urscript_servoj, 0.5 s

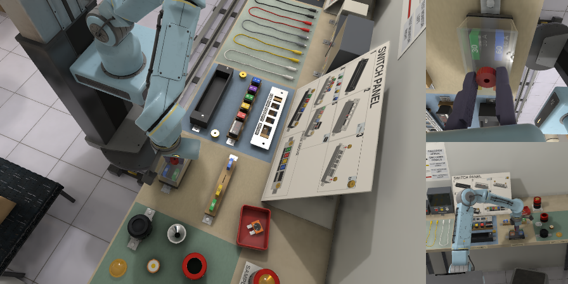R joints 4 44 -59 102 24 71 156, 431 -340 72, 0 0 -100, -97 -26 0, 23. Torso joints 470. Camera 619 -590 715, -14 46 -88, 93 37 4
servoj([0.0737, 0.7647, -1.0325, 1.7810, 0.4170, 1.2347, 2.7161])
rq_move(172)
set_torso([0.470])

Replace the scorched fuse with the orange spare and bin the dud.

servoj([0.0663, 0.7709, -1.0416, 1.7838, 0.4269, 1.2378, 2.7418])
rq_move(136)
